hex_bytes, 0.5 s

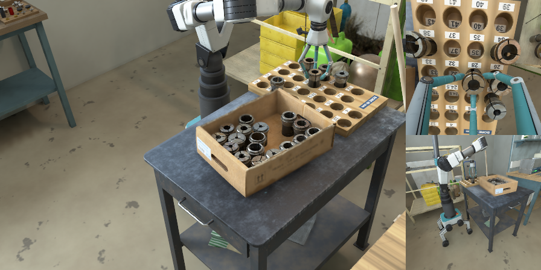R 384 910 1492, 2 100 0, 96 -1 28, 49, tips 0 -30 198, 27 16 199, -27 15 199. Base. Camera 1771, -5 62 78, 100 8 0

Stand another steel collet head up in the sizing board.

8017FF8238067DC800CD08007488368F489086471288485A800800800
